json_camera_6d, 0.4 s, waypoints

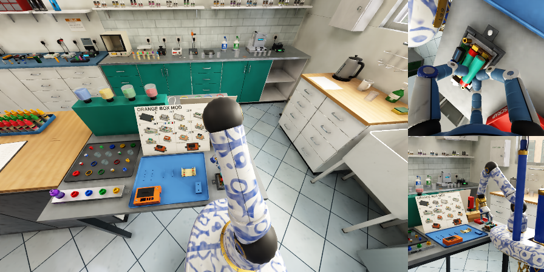R 120 200 740, 5 93 37, -10 -36 93, 10, tips 0 -23 133, 6 5 133, -7 6 132. Base. Camera 717, 0 -68 -73
{"arm": {"position": [0.120, 0.200, 0.740], "rotation": [-0.994, 0.080, -0.071, -0.095, -0.360, 0.928], "gripper": 0.010, "thumb": [0.000, -0.023, 0.133], "index": [0.006, 0.005, 0.133], "middle": [-0.007, 0.006, 0.132]}, "base": [0.000, 0.000, 0.000]}

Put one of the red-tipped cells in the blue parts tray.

{"arm": {"position": [0.054, 0.180, 0.720], "rotation": [-0.995, 0.076, -0.071, -0.096, -0.409, 0.908], "gripper": 0.000, "thumb": [0.000, -0.017, 0.130], "index": [-0.001, -0.001, 0.128], "middle": [-0.001, 0.000, 0.127]}, "base": [0.000, 0.000, 0.000]}
